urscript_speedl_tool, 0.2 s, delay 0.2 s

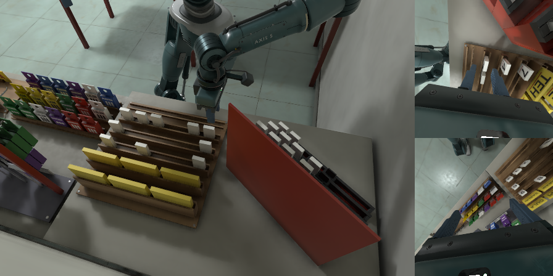R -389 320 655, 0 100 0, 65 0 -76, 110. L -7 567 454, 1 100 1, -31 1 -95, 34. Base. Camera 695, -4 84 55, 100 4 0

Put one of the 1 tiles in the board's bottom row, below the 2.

speedl(in_tool([0.000, 0.000, 0.000, 0.00, 0.00, 0.00]), a=5) # right
rq_move(0) # right
speedl(in_tool([-0.091, 0.013, 0.067, 0.00, 0.00, 0.00]), a=5) # left
rq_move(176) # left
set_base([0.000, 0.000, 0.00])
